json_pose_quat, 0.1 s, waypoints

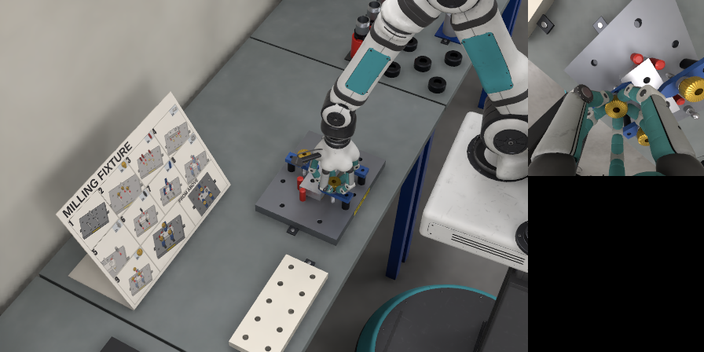R 409 63 99, 0 0 -100, -12 -99 0, 27, tips 0 -21 145, 20 -9 145, 15 16 146, -10 19 145, -19 -8 145. Base. Camera 18 1176 1497, 30 -58 -76, -90 -44 -2
{"arm": {"position": [0.409, 0.063, 0.099], "rotation": [0.000, -0.998, 0.059, 0.000], "gripper": 0.027, "thumb": [0.000, -0.021, 0.145], "index": [0.020, -0.009, 0.145], "middle": [0.015, 0.016, 0.146], "ring": [-0.010, 0.019, 0.145], "little": [-0.019, -0.008, 0.145]}, "base": [0.000, 0.000, 0.000]}

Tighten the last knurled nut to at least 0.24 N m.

{"arm": {"rotation": [-0.001, -0.980, 0.198, -0.001], "gripper": 0.012, "thumb": [0.000, 0.000, 0.132], "index": [-0.006, 0.011, 0.124], "middle": [-0.009, -0.007, 0.123], "ring": [-0.001, -0.011, 0.126], "little": [0.010, -0.004, 0.125]}}
